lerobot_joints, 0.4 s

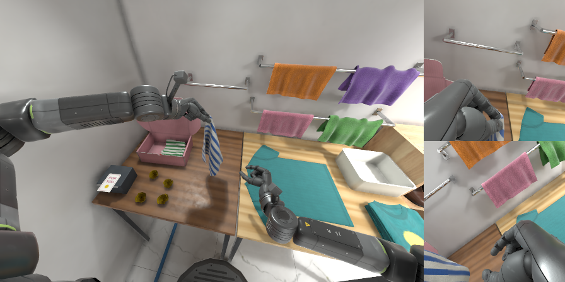R joints 40 46 -82 125 -31 -65 166, 444 -71 950, 59 74 -32, 78 -63 0, 13, tips 15 27 125, 15 66 125, 6 43 74, -10 40 66, -21 39 59. L joints 104 53 -99 116 58 -43 111, 516 88 1133, 16 -71 -68, -98 -22 0, 0, tips 13 -41 125, 17 -52 126, 6 -45 63, -10 -43 56, -22 -41 51. Torso joints 338. Base. Head 8 42. Camera 81 12 1435, 72 10 -68, 14 -99 0
{"right_j1.pos": 39.6, "right_j2.pos": 46.1, "right_j3.pos": -81.6, "right_j4.pos": 125.3, "right_j5.pos": -31.1, "right_j6.pos": -65.1, "right_j7.pos": 166.1, "right_grip.pos": 13, "right_thumb_x.pos": 14.7, "right_thumb_y.pos": 26.9, "right_thumb_z.pos": 124.8, "right_index_x.pos": 14.9, "right_index_y.pos": 66.3, "right_index_z.pos": 125.5, "right_middle_x.pos": 6.5, "right_middle_y.pos": 43.3, "right_middle_z.pos": 74.1, "right_ring_x.pos": -9.9, "right_ring_y.pos": 40.1, "right_ring_z.pos": 66.0, "right_little_x.pos": -21.5, "right_little_y.pos": 39.1, "right_little_z.pos": 59.5, "left_j1.pos": 103.9, "left_j2.pos": 52.9, "left_j3.pos": -98.8, "left_j4.pos": 116.2, "left_j5.pos": 57.9, "left_j6.pos": -42.7, "left_j7.pos": 110.6, "left_grip.pos": 0, "left_thumb_x.pos": 13.1, "left_thumb_y.pos": -41.1, "left_thumb_z.pos": 125.0, "left_index_x.pos": 16.5, "left_index_y.pos": -51.6, "left_index_z.pos": 125.7, "left_middle_x.pos": 6.4, "left_middle_y.pos": -44.9, "left_middle_z.pos": 63.0, "left_ring_x.pos": -10.4, "left_ring_y.pos": -43.2, "left_ring_z.pos": 55.7, "left_little_x.pos": -21.8, "left_little_y.pos": -41.4, "left_little_z.pos": 51.1, "t1.pos": 337.9, "forward.pos": 0.0, "left.pos": 0.0, "turn_left.pos": 0.0, "pan.pos": 8.0, "tilt.pos": 42.1}

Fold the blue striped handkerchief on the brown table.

{"right_j1.pos": 35.6, "right_j2.pos": 42.7, "right_j3.pos": -77.9, "right_j4.pos": 124.2, "right_j5.pos": -32.5, "right_j6.pos": -64.9, "right_j7.pos": 163.2, "right_grip.pos": 13, "right_thumb_x.pos": 14.5, "right_thumb_y.pos": 26.9, "right_thumb_z.pos": 124.8, "right_index_x.pos": 14.7, "right_index_y.pos": 66.7, "right_index_z.pos": 125.5, "right_middle_x.pos": 6.4, "right_middle_y.pos": 43.5, "right_middle_z.pos": 74.1, "right_ring_x.pos": -10.0, "right_ring_y.pos": 40.5, "right_ring_z.pos": 65.7, "right_little_x.pos": -21.2, "right_little_y.pos": 39.3, "right_little_z.pos": 59.3, "left_j1.pos": 104.3, "left_j2.pos": 49.1, "left_j3.pos": -98.8, "left_j4.pos": 118.7, "left_j5.pos": 48.9, "left_j6.pos": -52.5, "left_j7.pos": 125.2, "left_grip.pos": 0, "left_thumb_x.pos": 16.1, "left_thumb_y.pos": -54.2, "left_thumb_z.pos": 120.7, "left_index_x.pos": 18.3, "left_index_y.pos": -40.2, "left_index_z.pos": 122.0, "left_middle_x.pos": 6.4, "left_middle_y.pos": -44.9, "left_middle_z.pos": 62.9, "left_ring_x.pos": -10.6, "left_ring_y.pos": -43.5, "left_ring_z.pos": 55.3, "left_little_x.pos": -21.3, "left_little_y.pos": -41.4, "left_little_z.pos": 51.2, "t1.pos": 337.6, "forward.pos": 0.1, "left.pos": 0.0, "turn_left.pos": 0.0, "pan.pos": 8.1, "tilt.pos": 42.1}
